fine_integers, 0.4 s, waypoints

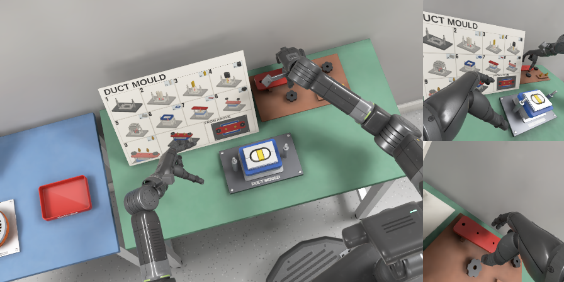R 632 -233 70, 2 -1 -100, 94 -34 2, 75, tips 15 2 125, 24 92 126, 6 92 126, -10 40 66, -22 39 59. L 530 165 142, -26 -70 -67, -94 34 0, 96, tips 15 11 123, 24 -102 125, 6 -105 125, -10 -40 66, -21 -39 59. Base. Camera 27 275 1641, 33 -12 -94, -56 -82 -10
63206,-23327,7039,25594,17966,140,7500,1489,235,12473,2359,9233,12576,599,9236,12561,-981,4032,6615,-2156,3928,5945,53049,16451,14167,13691,-19565,6044,9600,1495,1093,12342,2378,-10241,12543,601,-10522,12511,-977,-4014,6596,-2092,-3890,5949,0,0,0

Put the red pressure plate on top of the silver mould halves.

64270,-23798,3482,25673,17855,121,6469,1496,794,12472,2356,8663,12573,595,8280,12562,-983,4034,6630,-2141,3937,5959,53071,16437,14157,13685,-19562,6054,9551,1500,1050,12409,2317,-10376,12463,599,-10525,12507,-983,-4010,6560,-2060,-3894,5952,5,-12,-1
